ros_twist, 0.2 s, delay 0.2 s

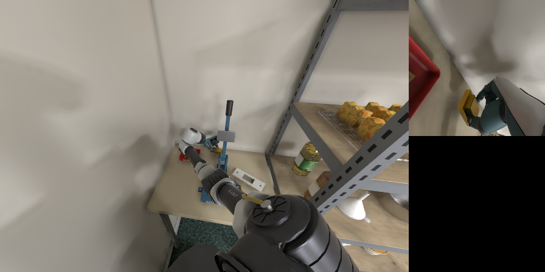R 453 -551 55, -60 -30 -74, 44 -90 0, 15, tips 15 26 125, 15 68 126, 7 45 63, -10 42 56, -22 41 51. Base. Head -44 38. Camera 61 -66 657, 56 -54 -63, -69 -72 1

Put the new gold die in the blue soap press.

twist: {linear: {x: 0.036, y: 0.120, z: 0.076}, angular: {x: -0.01, y: 0.00, z: 0.46}}
gripper: {position: 0.001}
thumb: {thumb_x: 0.000, thumb_y: 0.000, thumb_z: 0.000}
index: {index_x: 0.000, index_y: 0.000, index_z: 0.000}
middle: {middle_x: 0.000, middle_y: 0.000, middle_z: 0.000}
ring: {ring_x: 0.000, ring_y: 0.000, ring_z: 0.000}
little: {little_x: 0.000, little_y: 0.000, little_z: 0.000}
cmd_vel: {linear: {x: 0.000, y: 0.000}, angular: {z: 0.00}}
head: {pan: 0.00, tilt: 0.00}
